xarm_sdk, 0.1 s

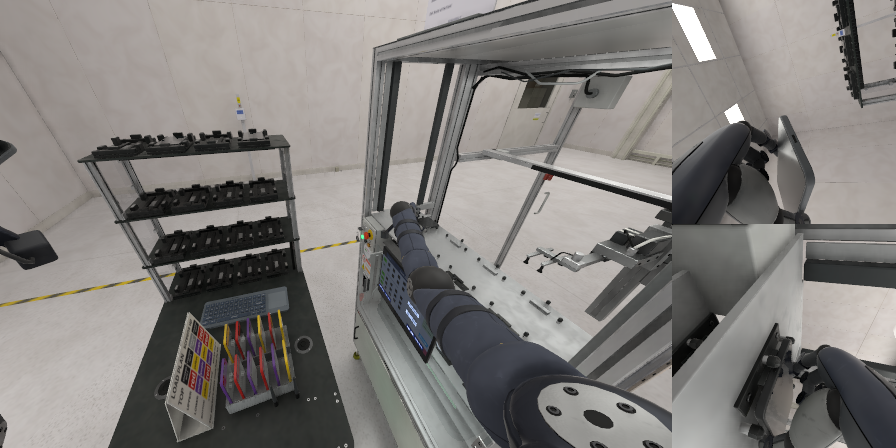R 652 -712 342, -23 -76 -60, 96 -29 0, 46, tips 15 6 125, 15 91 125, 6 44 70, -10 40 62, -21 39 56. L 557 239 777, 64 75 -18, -73 52 -43, 48, tips 15 -4 125, 15 -88 126, 6 -45 63, -10 -43 56, -22 -42 51. Base. Head -29 32. Camera 130 -43 823, 75 -41 -52, -48 -88 0
right.set_servo_cartesian([652.2, -712.5, 342.2, 179.9, 53.1, 72.9])
right.set_gripper_position(407)
right.move_thumb(15.0, 6.2, 124.6)
right.move_index(15.1, 90.6, 125.3)
right.move_middle(6.3, 43.6, 70.1)
right.move_ring(-9.5, 39.9, 61.7)
right.move_little(-20.8, 39.4, 55.6)
left.set_servo_cartesian([556.7, 239.0, 777.1, -112.3, 62.0, -60.6])
left.set_gripper_position(421)
left.move_thumb(14.9, -4.0, 124.7)
left.move_index(14.9, -87.9, 125.7)
left.move_middle(6.5, -45.2, 63.0)
left.move_ring(-10.3, -43.0, 55.9)
left.move_little(-22.0, -41.7, 50.6)
base.move(0.0, 0.0, 0.0)
head.move(-28.6, 31.5)

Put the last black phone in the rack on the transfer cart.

right.set_servo_cartesian([651.7, -712.4, 343.0, 179.9, 53.1, 72.8])
right.set_gripper_position(276)
right.move_thumb(16.2, 32.0, 121.5)
right.move_index(17.3, 62.8, 123.3)
right.move_middle(6.3, 43.6, 67.1)
right.move_ring(-9.5, 39.9, 58.7)
right.move_little(-20.8, 39.2, 54.3)
left.set_servo_cartesian([556.1, 239.1, 777.6, -112.3, 62.0, -60.5])
left.set_gripper_position(289)
left.move_thumb(14.9, -29.9, 122.7)
left.move_index(16.4, -64.7, 123.8)
left.move_middle(6.5, -44.5, 62.6)
left.move_ring(-10.6, -42.5, 55.6)
left.move_little(-21.2, -40.9, 51.3)
